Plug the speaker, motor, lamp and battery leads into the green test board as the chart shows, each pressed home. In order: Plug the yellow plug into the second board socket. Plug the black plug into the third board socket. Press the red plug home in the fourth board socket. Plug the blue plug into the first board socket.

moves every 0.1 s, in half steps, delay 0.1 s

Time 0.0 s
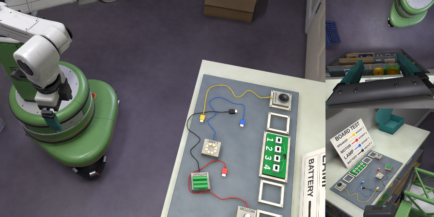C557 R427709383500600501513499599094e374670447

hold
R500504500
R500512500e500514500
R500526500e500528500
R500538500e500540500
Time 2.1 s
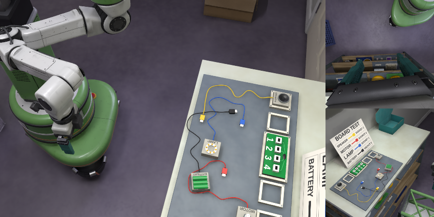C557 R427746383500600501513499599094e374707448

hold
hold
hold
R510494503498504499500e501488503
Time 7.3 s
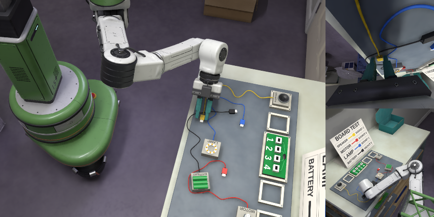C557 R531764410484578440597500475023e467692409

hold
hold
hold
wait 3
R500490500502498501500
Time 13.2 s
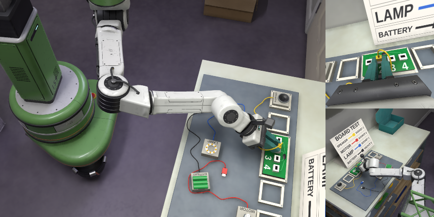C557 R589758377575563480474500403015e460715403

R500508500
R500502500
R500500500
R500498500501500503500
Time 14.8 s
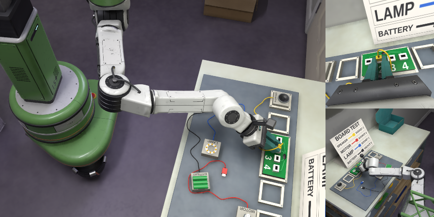C557 R589758377574564480474500403015e461714403

R500500500
hold
hold
R497498501
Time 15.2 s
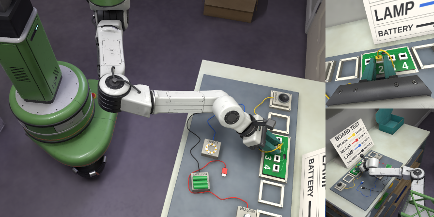C557 R589758377574564480474500403025e461714403

R493492502
R486484504
R474472509
R465456512504502499500
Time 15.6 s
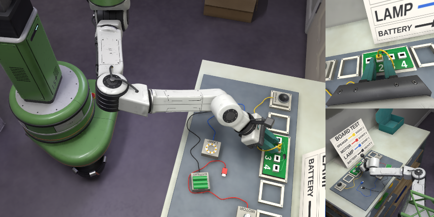C557 R587755378574564480474500403025e458712403

R462434519513510498500
R467422529525518495500e464450507
R471430539544534493500e475460507
R475450540564548491503e480480504
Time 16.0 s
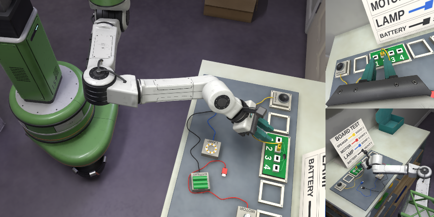C557 R579741384573565482461518410025e450703404

R478472541573556490500e483500501
R477486539575560490500e484510499
R480498538574562492500e486514498
R480502536574562492505e486516498
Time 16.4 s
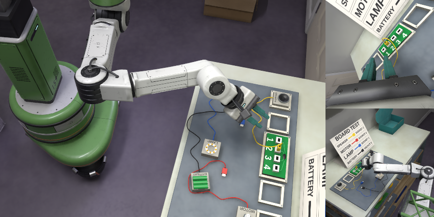C557 R575737392571569486434560455028e447705404

R480506536573562494500e486518498
R480506536573562496500e488516498
R480506536573564496500e488516498
R481508534572564498500e488516498
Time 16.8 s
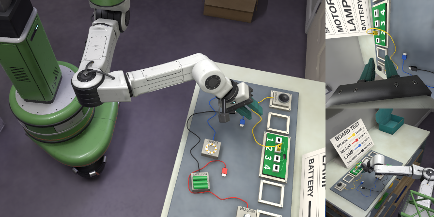C557 R570738400569572491431569522030e444708404

R481508534572566498500e490514499
R480508536571566500503
R478510537571566502500
R480516538571566502504
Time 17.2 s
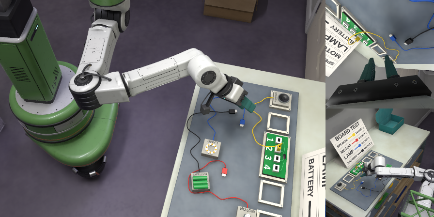C557 R566740407566575497457542580033e442712404

R476530541566566502500e485524500
R476544541560560504500
R480554538541540503500
R485556529521520500500
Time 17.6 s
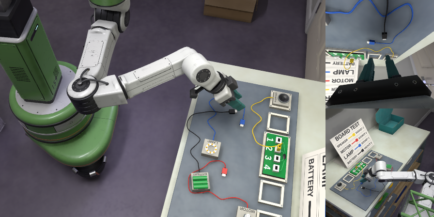C557 R561749415564576501495504600034e439719403

R490542518508508501500
R495528509
hold
R497504501
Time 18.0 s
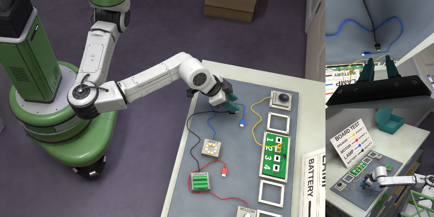C557 R560755418564577501498500600034e438724404

hold
hold
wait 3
R500504500
R500510500
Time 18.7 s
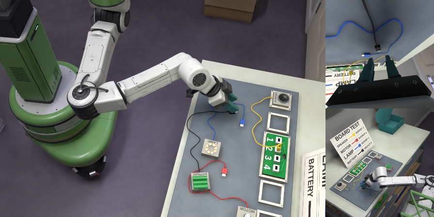C557 R560756418564577501498500600034e438725404

R500518500e496508501
R498526499e497512501
R498530499e497516501
R497530501
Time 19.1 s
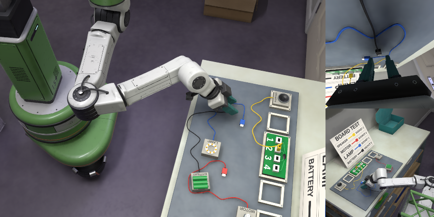C557 R560761417564577501498500600034e437727404

R497522501
R498512499
hold
R500502500
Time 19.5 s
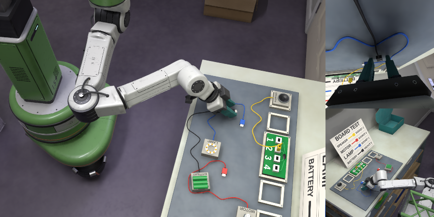C557 R559764417564577501498500600034e437730404

R500500500500500500466
hold
hold
hold
hold
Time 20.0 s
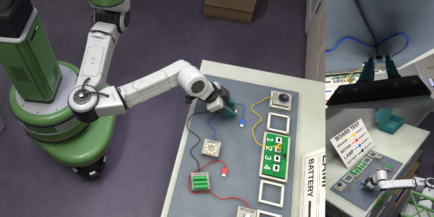C557 R559764417564577501498500600024e437730404

hold
hold
hold
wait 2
R499488502498498499500
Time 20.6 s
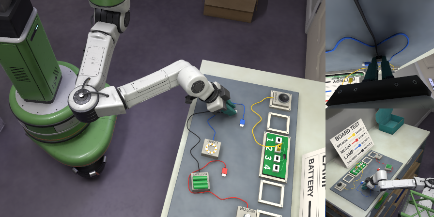C557 R559764417564577501498500600015e437730404

R499472502
R498446499494494500500
R493422496487488500500
R482400490479478500500e484422503
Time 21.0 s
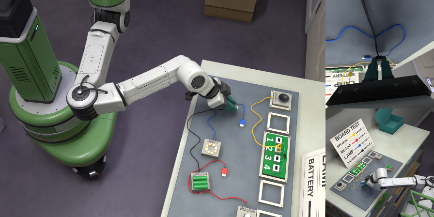C557 R559754417564576500493505600015e437723404

R471386485472470497500e474416510
R464384468465464497500e462422515
R458394449459460497500
R455408423456458499500
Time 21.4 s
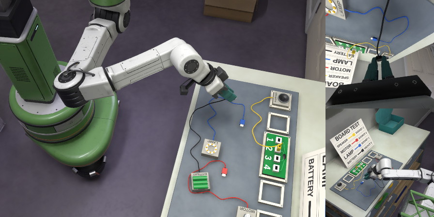C557 R552730410566575498470529591015e429707407

R456426402456458500500
R458440388456460500500e481496507
R458452382458462501500e486504504
R464464375458462501500e503506499
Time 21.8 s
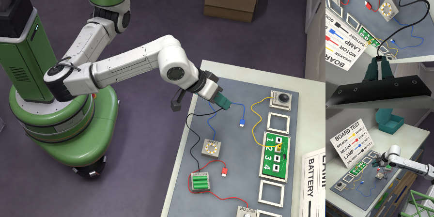C557 R543717388567574495446554565015e425706408

R474472372456460500500e517512493
R488482368454460500500e535510488
R499494365453460502500e553508485
R515508368453462504500e573508483
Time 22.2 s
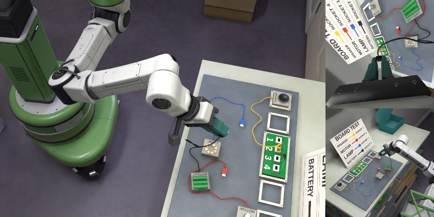C557 R539713361569572492432568527015e432708406

R528516373453462504500e588508486
R540528383455464502500e600506488
R549532394457466503500e611498496
R562542413455466504500
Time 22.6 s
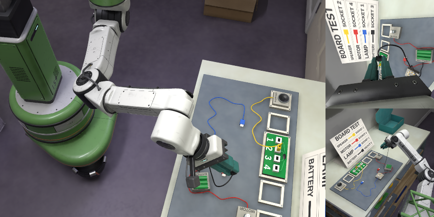C557 R546718336570570490429569487015e453708403

R576552432450464505500
R589560465448462506500
R597564504449460507500
R598562540449460507500e516550501
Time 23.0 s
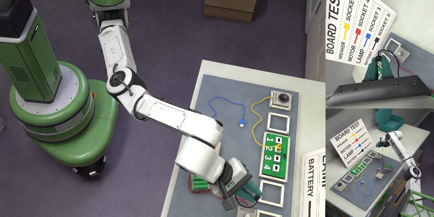C557 R563731329571569486436555445015e474712406

R596554569448460506500e485558493
R580536591448460506500e468550490
R568520610449458509500e465536491
R549520608453460508500
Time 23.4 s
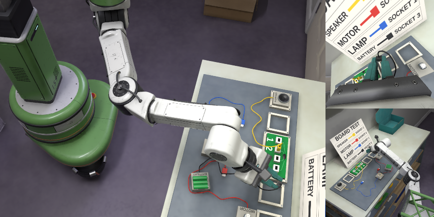C557 R581739346572566481455524414015e469722404

R535540589460466508500
R521552559471476505500
R511560531482484503500
R505554516491492501500e491528501
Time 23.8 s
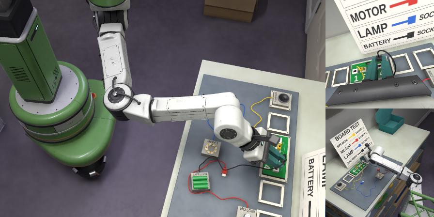C557 R586749360573565480472502404015e465730404

R502538520497496501500
R504518527
R503508528500498500500
R503500528
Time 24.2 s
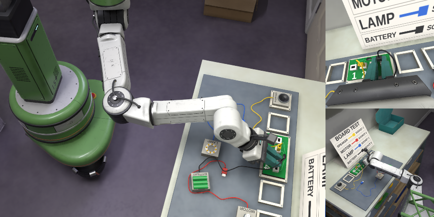C557 R587754365573565481474500403015e464733404

R503500524
R504500520
R504500514
R501498509
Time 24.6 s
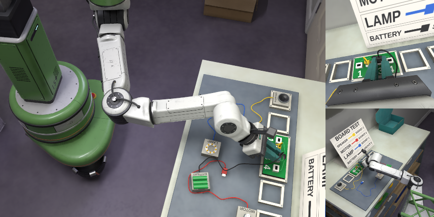C557 R587754369574565480474500403015e463734404

hold
hold
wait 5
R499502502
R499506502
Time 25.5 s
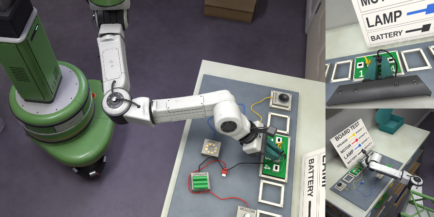C557 R587754369574565481474500403015e463734404

R499510502
R500512500
R500516500
R502520501
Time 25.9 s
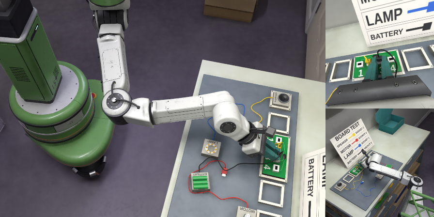C557 R587756369574564480474500403015e462735404

R502522501499500502500
R502524501
R502524501
hold
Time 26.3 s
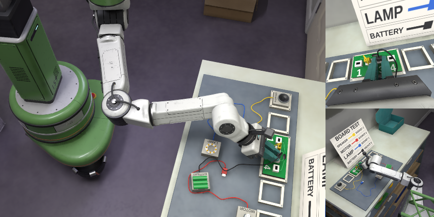C557 R587758369575564480474500403015e462737404

R502510501
R502506501
R502504501
R502502501
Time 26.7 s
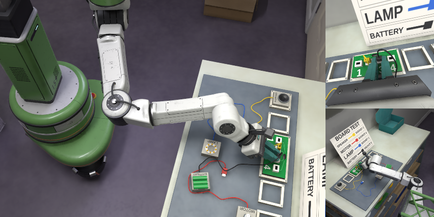C557 R587758369574564480474500403015e462736404

R502500501
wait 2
R500502500
R500504500500500500510
hold
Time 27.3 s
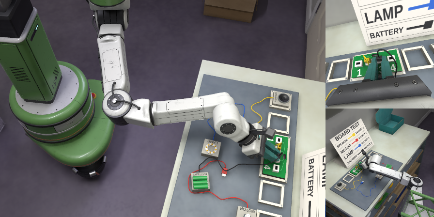C557 R587758369573565480474500403015e463736404

hold
hold
hold
hold
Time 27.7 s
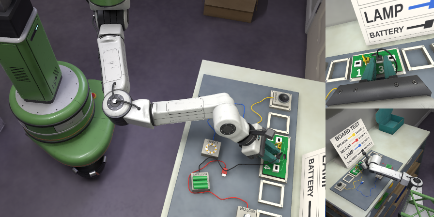C557 R587758369573565480474500403025e463736404

R499498502
R495494503
R486486504
R473470506502500501500
R464456507506504500500e466472493
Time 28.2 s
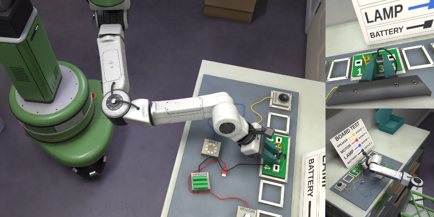C557 R585756370573565480474500403025e460735404

R461436504517518499500
R462424500527532500500
R466434495542550499500
R471454493554566496500
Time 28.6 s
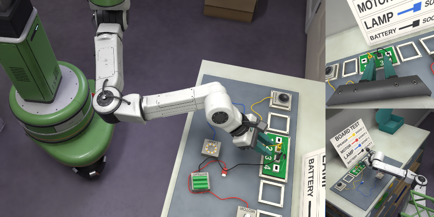C557 R577743371570568478459514410025e456727403

R477476493558574496500e515480500
R479486493557576493500e517480499
R479494493555578492500
R477498493551580491500
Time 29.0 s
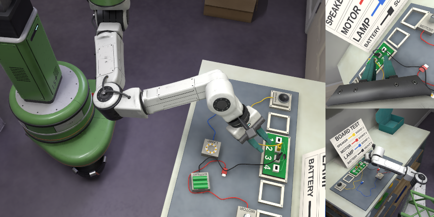C557 R572738369560575473423545456025e459724403

R479500493549582491500
R480502491546584487500
R480504491542586486500e520504502
R479506493538588485500e520504502
